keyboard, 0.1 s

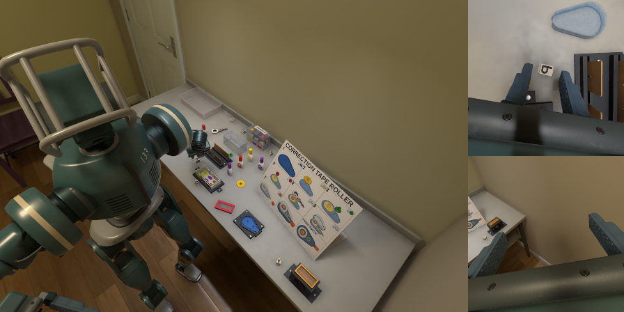R -240 468 38, 90 40 -17, -8 -21 -97, 110. L -197 959 907, -20 90 39, 89 1 45, 37. Base. Camera 1020, 0 73 68, 100 0 0

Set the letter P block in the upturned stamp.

L> a1 f1
